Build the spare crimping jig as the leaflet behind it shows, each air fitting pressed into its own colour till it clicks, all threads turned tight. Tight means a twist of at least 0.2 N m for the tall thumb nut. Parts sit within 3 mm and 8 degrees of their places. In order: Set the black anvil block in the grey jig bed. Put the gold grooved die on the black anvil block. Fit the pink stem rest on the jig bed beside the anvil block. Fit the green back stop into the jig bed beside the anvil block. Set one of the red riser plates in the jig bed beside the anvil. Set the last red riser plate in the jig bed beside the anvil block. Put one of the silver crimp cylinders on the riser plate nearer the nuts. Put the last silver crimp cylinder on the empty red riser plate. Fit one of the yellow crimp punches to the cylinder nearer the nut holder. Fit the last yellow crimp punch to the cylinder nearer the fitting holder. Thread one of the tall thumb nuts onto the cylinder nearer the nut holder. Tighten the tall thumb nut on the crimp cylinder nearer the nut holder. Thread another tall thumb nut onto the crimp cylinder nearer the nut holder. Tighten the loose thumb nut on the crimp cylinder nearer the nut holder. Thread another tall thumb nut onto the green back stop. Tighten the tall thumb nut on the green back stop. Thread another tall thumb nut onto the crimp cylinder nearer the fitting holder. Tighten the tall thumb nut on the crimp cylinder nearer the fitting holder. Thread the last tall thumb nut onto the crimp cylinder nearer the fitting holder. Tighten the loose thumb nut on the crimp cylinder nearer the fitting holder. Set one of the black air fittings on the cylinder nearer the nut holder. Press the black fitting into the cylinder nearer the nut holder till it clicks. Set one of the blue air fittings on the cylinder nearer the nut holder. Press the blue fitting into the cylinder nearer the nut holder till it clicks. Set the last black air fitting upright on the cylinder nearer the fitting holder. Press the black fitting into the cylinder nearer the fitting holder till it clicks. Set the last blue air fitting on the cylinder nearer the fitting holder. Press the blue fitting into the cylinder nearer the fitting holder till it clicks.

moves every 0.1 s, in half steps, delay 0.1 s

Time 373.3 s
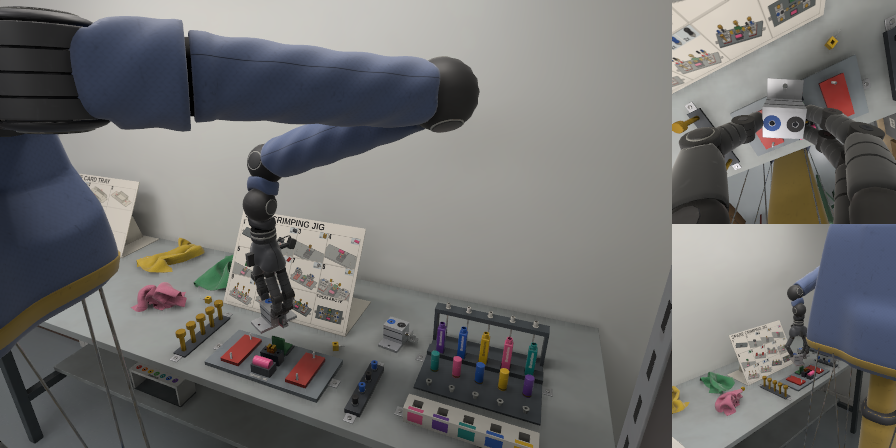C522 R451648482502600500565499424049t500464676i515535678m485535678e539518441

R418536482498446501500
R452538487498468501500
R477534493498486501500
R492520496
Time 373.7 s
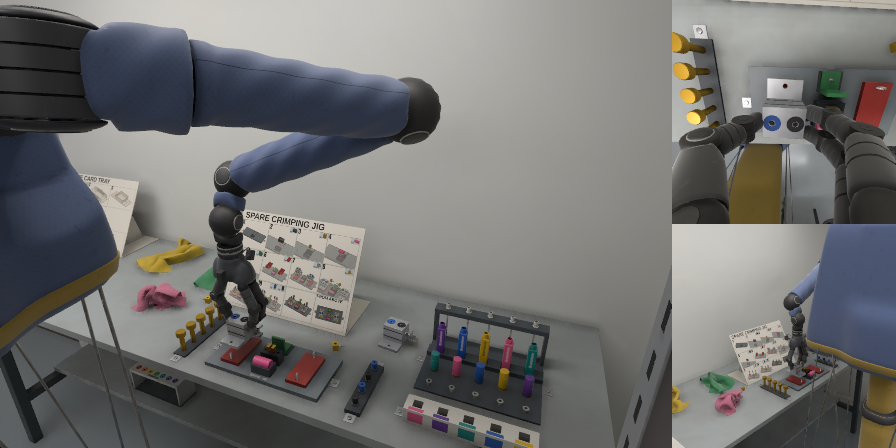C522 R434656479501600500590499456049t500464676i515535678m485535678e529527457

R496504498501498502500
hold
hold
hold
